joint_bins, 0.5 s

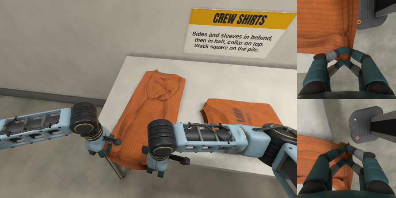R joints 60 22 -86 124 63 -99 -71, 279 -8 884, -1 -1 -100, -98 18 0, 0, tips 18 -8 131, 19 7 132, -19 5 131, -19 -8 131. L joints 49 66 -71 137 65 -89 58, 317 204 880, 0 1 -100, -98 19 0, 0, tips 19 0 130, 19 -9 128, -19 -13 130, -19 1 130. Torso joints 716. Base. Head 6 49. Camera 131 9 1413, 66 7 -75, 10 -99 0

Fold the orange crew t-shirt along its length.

124 132 121 110 119 144 111 0 128 128 128 128 128 128 128 128 128 128 128 128 119 116 121 105 108 145 122 0 128 128 128 128 128 128 128 128 128 128 128 128 128 128 128 128 128 128
